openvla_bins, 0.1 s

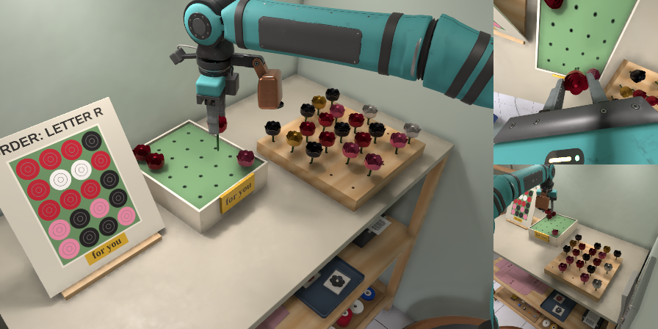R -63 -91 923, -1 78 63, 21 -61 76, 42. Camera 1515, 1 -78 -63

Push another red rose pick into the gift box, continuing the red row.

110 130 127 128 128 128 85
